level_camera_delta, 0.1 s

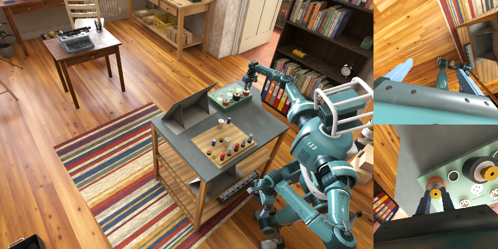R 553 1168 1623, 0 100 0, -90 -1 -43, 25. L 411 1074 571, 0 100 0, 1 0 100, 110. Base. Camera 1282, 4 70 71, 100 -5 0

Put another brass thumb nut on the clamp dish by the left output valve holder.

R500501500500554500493 L500500500500500500500 B500500500
